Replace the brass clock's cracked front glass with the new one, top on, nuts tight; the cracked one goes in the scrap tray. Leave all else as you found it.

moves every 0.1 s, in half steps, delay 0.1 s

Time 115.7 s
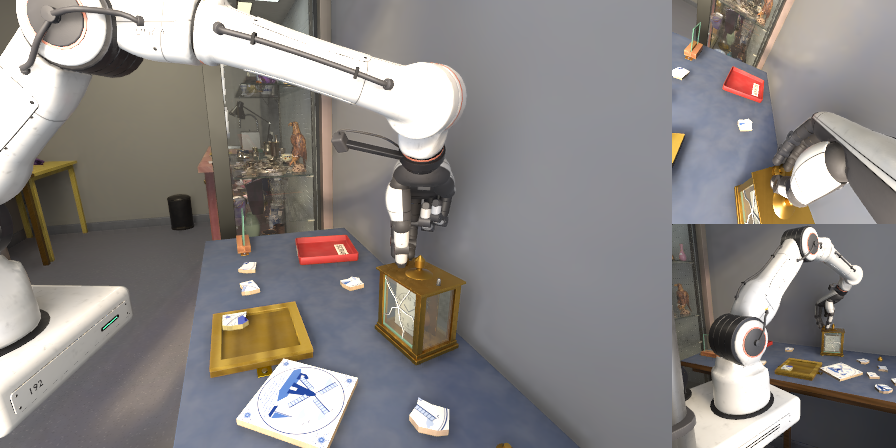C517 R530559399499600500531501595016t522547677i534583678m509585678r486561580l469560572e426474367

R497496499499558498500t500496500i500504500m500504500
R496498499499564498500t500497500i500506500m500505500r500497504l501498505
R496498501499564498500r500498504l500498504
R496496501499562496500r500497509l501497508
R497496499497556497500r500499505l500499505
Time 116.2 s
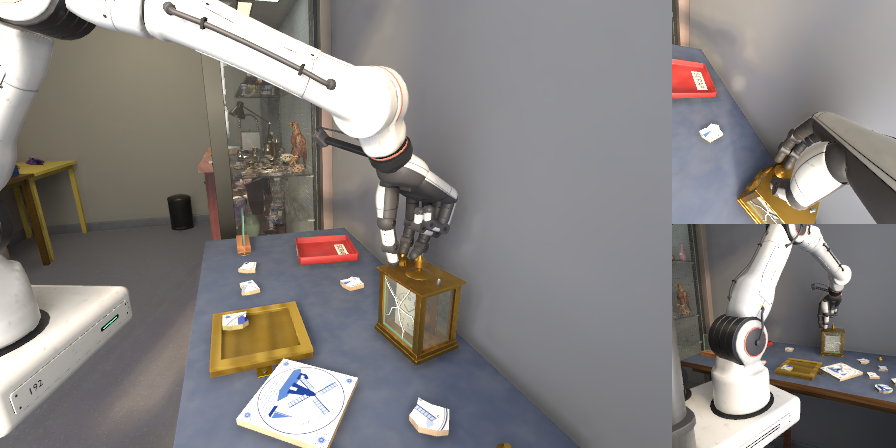C517 R530559399498600501578501563025t521543677i534589678m509590678r486559583l469558576e412462370

R496498501497548499500l500501504
R496498501497542499500r500500503l501500502
R498498501497540499500l501500502
R498496501497540499500r500500503
R498498501497540499500i499500500r500500503l500499502
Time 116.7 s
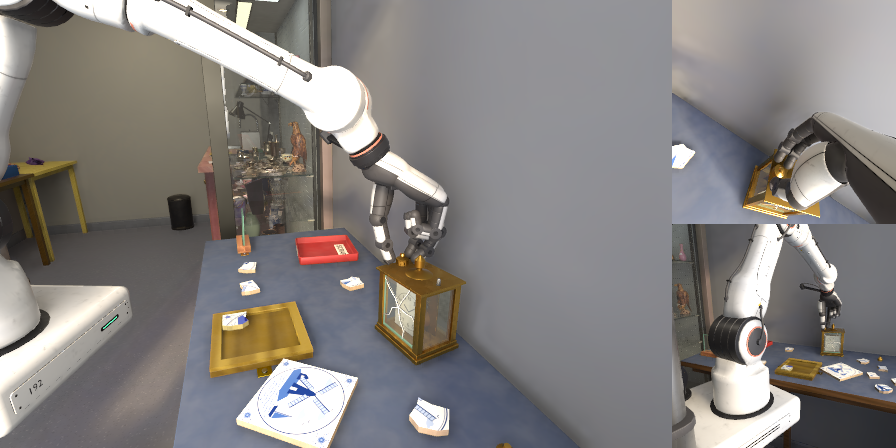C517 R530559399499600501598501520026t522543677i534590678m509590678r486558591l469557582e404457374

R496498501497540499500
R498498501497542499500r500499502
R498498501497542499500l501499501
R497500499497536499500
R499498498497528499500l501500501
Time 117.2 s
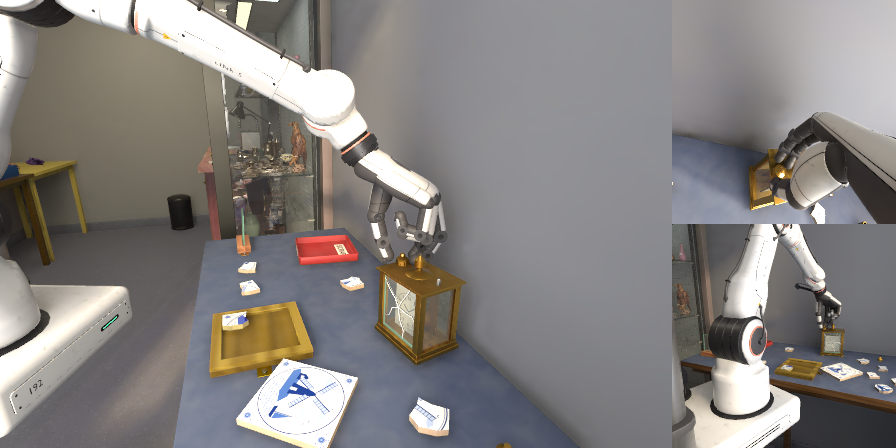C517 R530559400500600501598500483026t521543677i533590678m509590678r486557594l470555584e403457378

R499498498497516499500
hold
R497500499498500501500
hold
Rt500503500i500498500m500497500
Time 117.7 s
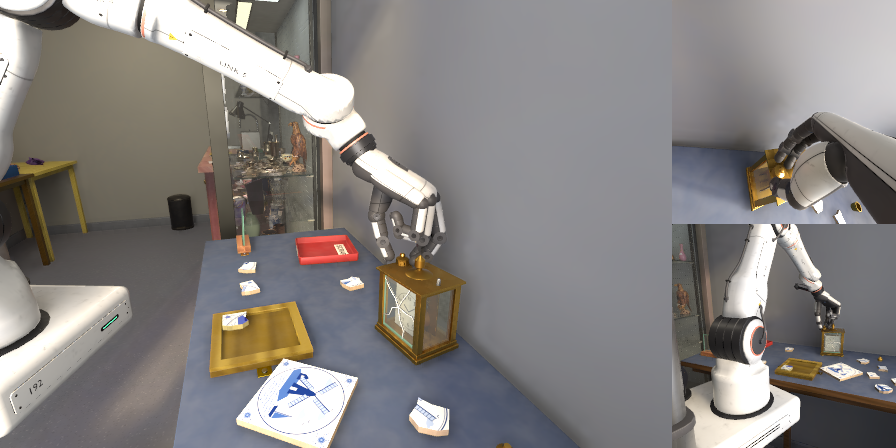C517 R530559400500600500597500476026t522543677i533590678m509590678r486557594l470555585e403458379

Rt500505500i500495500m500495500
R497498499500498500500
Rt500504500i500495500m500495500
R497498499500498500500t500499500i500495500m500495500
Rt500499500i500495500m501500500
